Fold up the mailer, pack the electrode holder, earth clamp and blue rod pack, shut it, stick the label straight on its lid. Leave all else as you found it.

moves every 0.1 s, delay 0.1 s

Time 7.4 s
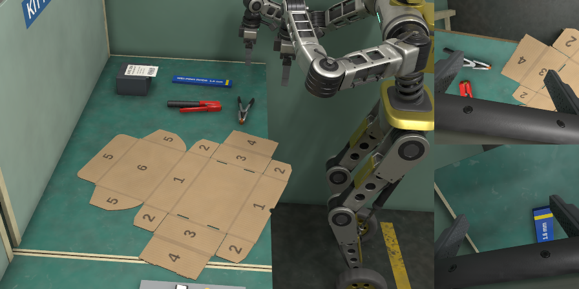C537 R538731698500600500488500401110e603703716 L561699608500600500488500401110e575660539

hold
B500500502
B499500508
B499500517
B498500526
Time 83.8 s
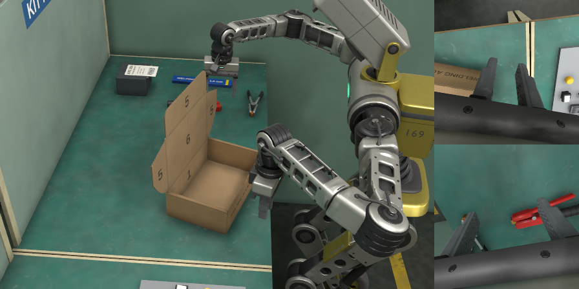C537 R509726620499600500401499512079e570679659 L538720477500600500462500408027e586677424

R479503520495545503500
R480503521496545504500
R480502522497545505500
R479502522497545505500
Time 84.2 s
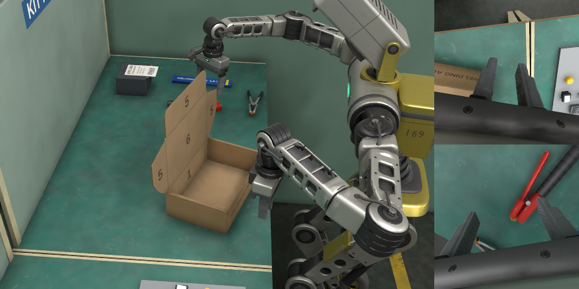C537 R500727630493600494432499573079e571681659 L538720477500600500462500408027e586677424

R479503521497545506500
R481503519498542506500
R489501512499526503500
R496500503499509501500
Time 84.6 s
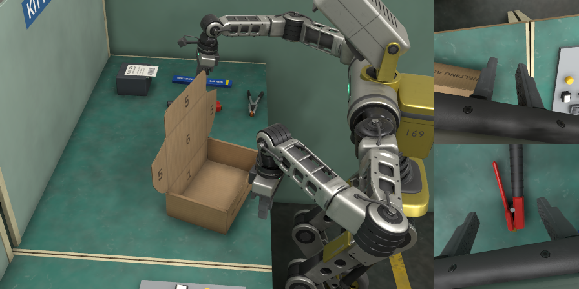C537 R492728639482598499492500600079e571682659 L538720477500600500462500408027e586677424

hold
hold
hold
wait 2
R501499500 L500499501
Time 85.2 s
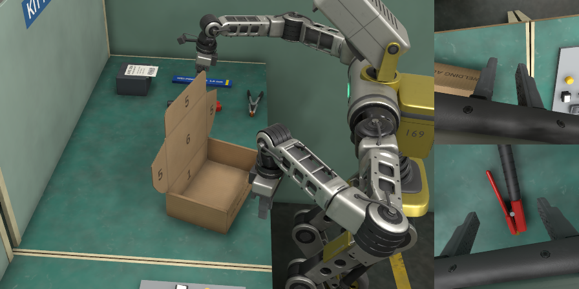C537 R491728640481598500500500600079e571682659 L538720477500600500462500408027e586677424

hold
hold
hold
R502524501500499500500
R503548502500498500500
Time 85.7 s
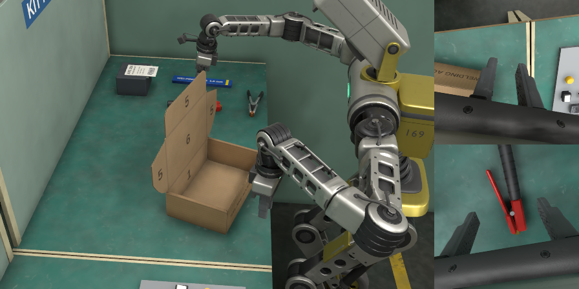C537 R491729640481598500500500600079e571683659 L538720477500600500461500408027e586677424

R503556502500498500500
R502548500
R501533500
R500518500500500500460
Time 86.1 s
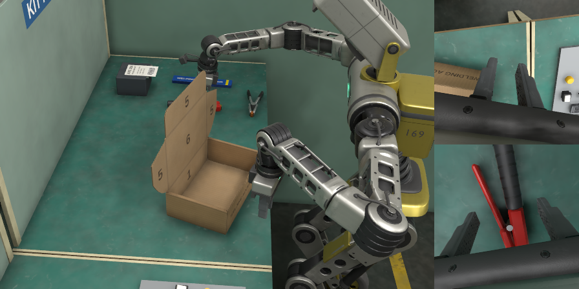C537 R492749641481598499498500600079e572691659 L538720477500600500461500408027e586677424

R500507500500500500460
R500502500500500500460
R500500500500500500460
R500500500500500500490
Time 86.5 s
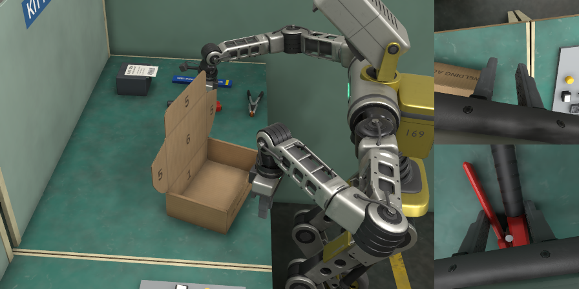C537 R492754641481598499498500600047e572693659 L538720477500600500462500408027e586677424

R500500500500500500490
R500500500500500500490
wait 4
R500472500
R500445499
R501432496 L501500499
R506438491500499500500
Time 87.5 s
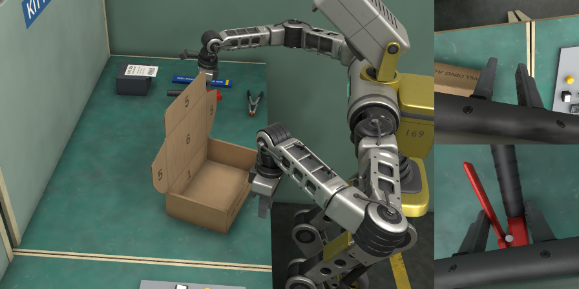C537 R492739640481598499498500600047e572688660 L538720477500600500462500408027e586677424

R518457475500493500500e504479506
R532479459500487500500
R544494457500485500500
R551498462500484500500
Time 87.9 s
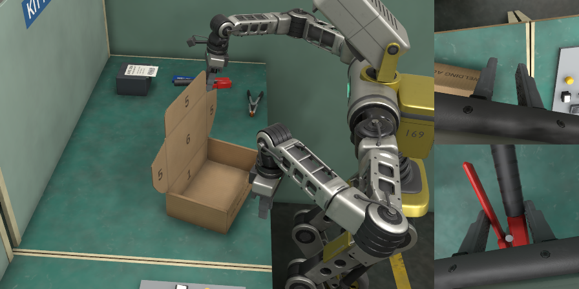C537 R505723625481598497482500598047e576680664 L538720477500600500462500408027e586677424

R555500466500484500500
R556500467499485500500
R557501467499485499500
R555501466500485499500
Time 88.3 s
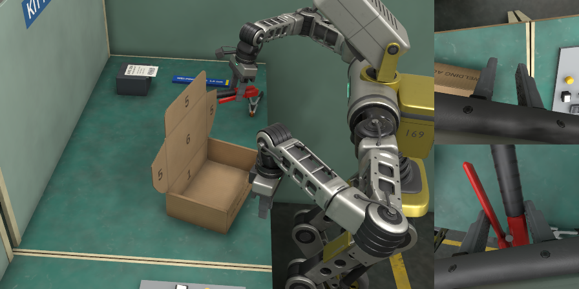C537 R526723612482598493463500593047e582681668 L538720477500600500462500408027e586677424

R543500459500484499500
R526500450500482499500
R500500444499482500500e460497466
R479500442499484500500
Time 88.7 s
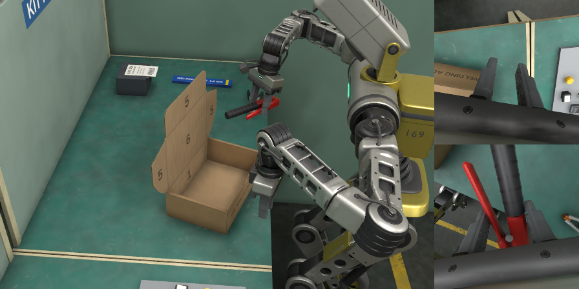C537 R540724592485598489440500580047e578681666 L538720477500600500462500408027e586677424

R470499442499485500500
R468500442500485500500
R467499443500485501500
R467499443499485501500
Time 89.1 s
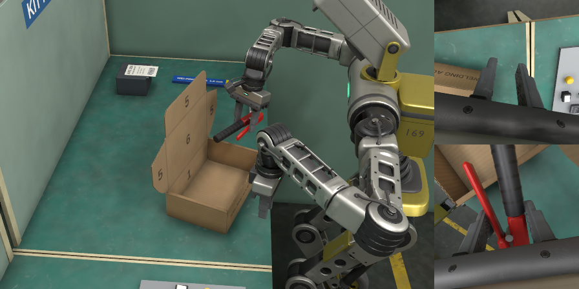C537 R527724567489598486423500564047e559680645 L538720477500600500462500408027e586676424

R468499443499485501500
R468499444499486501500
R471499448499487501500
R476499457499489501500
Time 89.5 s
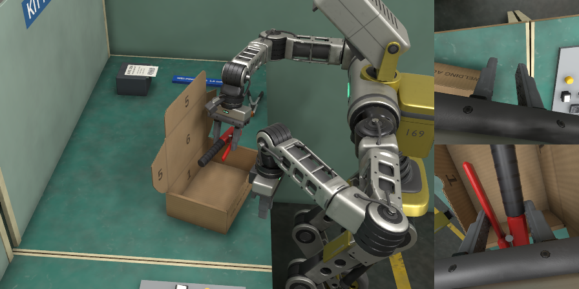C537 R511724541492598483410500544047e549679613 L538720477500600500462500408027e586676424

R485499475499494501500
hold
hold
hold
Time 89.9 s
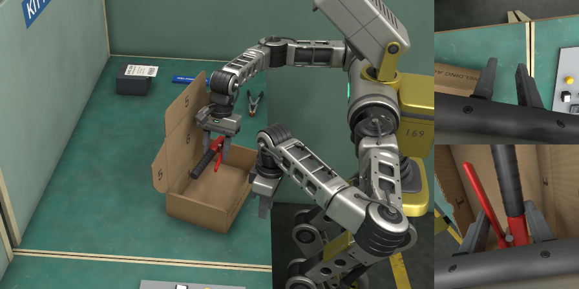C537 R507723535493598482408500539047e548678606 L538720477500600500461500408027e586676424

L500500500
R500500500
R499500500
hold
hold
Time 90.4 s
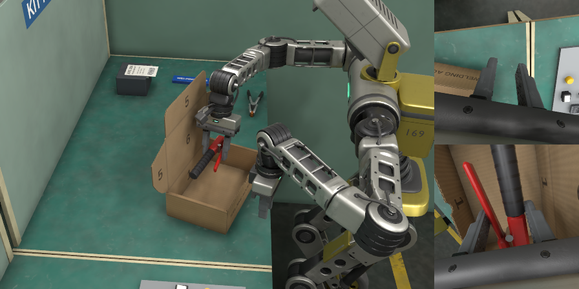C537 R507724535493598482408500539047e548679606 L538720477500600500462500408027e586676424

hold
R498518501
R496537502
R496545502
R497542501
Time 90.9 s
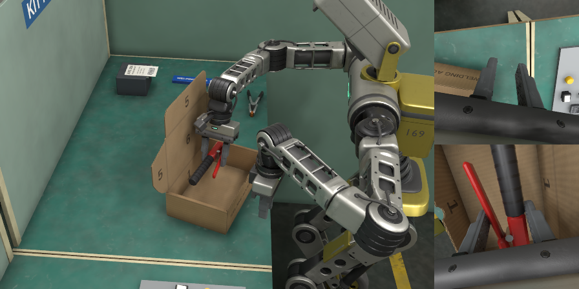C537 R506734535493598482408500539047e549685606 L538720477500600500461500408027e586676424

R498539500
R499534500
R499523501
R500513501500500500512
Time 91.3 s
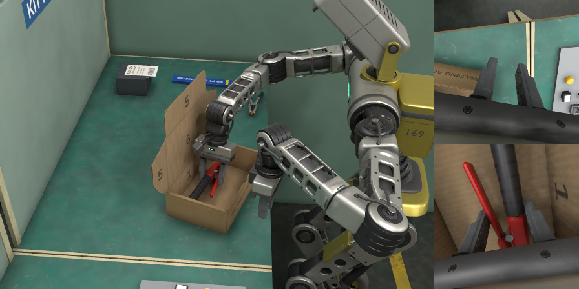C537 R505751535493598482408500539047e550693605 L538720477500600500461500408027e586676424

R500505500
hold
hold
hold
hold
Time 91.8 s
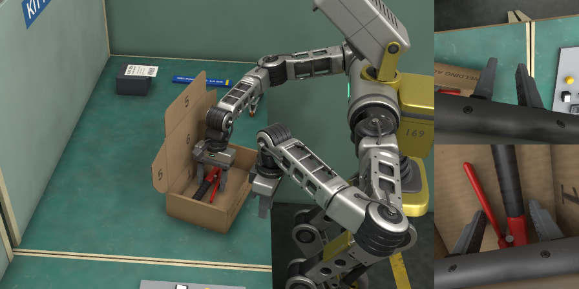C537 R505753535493598482408500539059e550693604 L538720477500600500462500408027e586676424

hold
hold
hold
R500499500
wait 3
R502475500
R504449499
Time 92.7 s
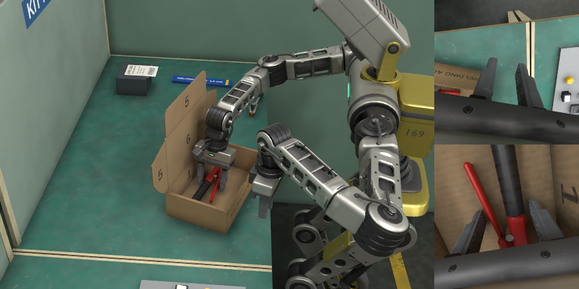C537 R505753535493598482408500539059e550693605 L538720477500600500462500408027e586676424

R505439498
R505446498
R502467499
R501489499
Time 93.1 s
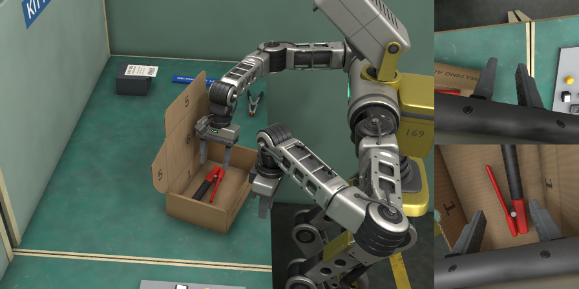C537 R507728535492598482408500539059e548680606 L538720477500600500462500408027e586676424

hold
hold
hold
hold
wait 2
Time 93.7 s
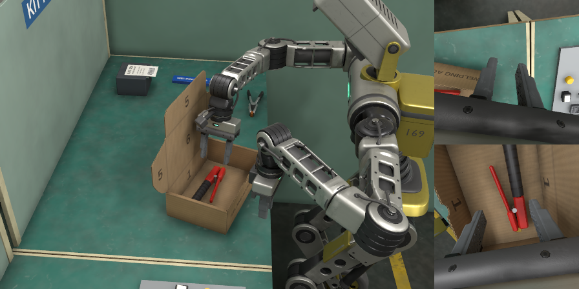C537 R507727535493598482408500539059e548680606 L538720477500600500462500408027e586676424

hold
R515499523501498500503
R530498547503496499500
R535497557503496499500
R536497556503496499500
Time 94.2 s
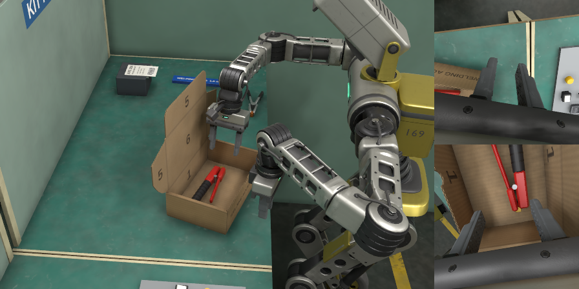C537 R516726547494599484406500535062e549680617 L538720477500600500461500408027e586676424

R536497556503496498500
R536496557503496498500
R535496556503496499500
R534497557503496499500
